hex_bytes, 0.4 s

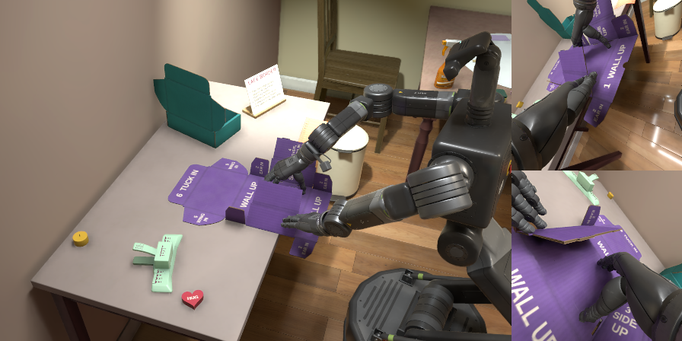R 112 1046 1150, -3 100 -1, -98 -3 -18, 96, tips 15 -12 122, 21 106 124, 4 107 125, -13 107 121, -28 103 103. L 181 1027 921, 0 100 -1, 52 -1 -85, 28, tips 55 -104 74, 26 -141 100, 4 -152 104, -18 -145 97, -40 -123 85. Base. Camera 1861, 1 64 77, 100 -2 0

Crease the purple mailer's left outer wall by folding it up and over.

80080080080080080013180080080080080080080080080080080080080080080080D7F0815800800800AF98008008007FA7F07E0800800800800800800800800800800800800
